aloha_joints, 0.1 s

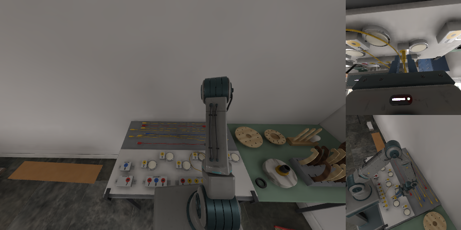R joints 5 47 -18 116 1 59 -19, 327 -141 75, -66 5 -75, -8 -100 0, 21. Torso joints 569. Base. Camera 6 144 785, 72 -5 -69, -7 -100 0
[0.090, 0.814, -0.320, 2.033, 0.026, 1.025, -0.338, 0.19, 0.569, 0.000, 0.000, 0.000]

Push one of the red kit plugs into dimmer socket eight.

[0.085, 0.743, -0.307, 2.022, 0.020, 1.073, -0.367, 0.21, 0.569, 0.000, 0.000, 0.000]
